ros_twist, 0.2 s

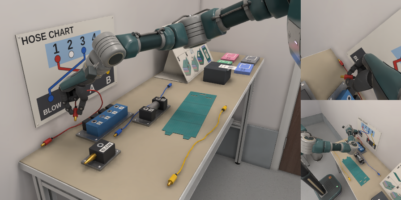R 650 4 122, 7 -6 -100, 98 17 6, 2, tips 14 35 125, 17 58 126, 7 46 62, -10 43 56, -22 42 51. Base. Camera 232 612 488, 26 -87 -43, -96 -29 0

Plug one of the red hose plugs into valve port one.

twist: {linear: {x: -0.007, y: -0.043, z: 0.018}, angular: {x: -0.44, y: -0.19, z: 0.40}}
gripper: {position: 0.000}
thumb: {thumb_x: 0.000, thumb_y: 0.000, thumb_z: 0.000}
index: {index_x: 0.000, index_y: 0.000, index_z: 0.000}
middle: {middle_x: 0.000, middle_y: 0.000, middle_z: 0.000}
ring: {ring_x: 0.000, ring_y: 0.000, ring_z: 0.000}
little: {little_x: 0.000, little_y: 0.000, little_z: 0.000}
cmd_vel: {linear: {x: 0.000, y: 0.000}, angular: {z: 0.00}}
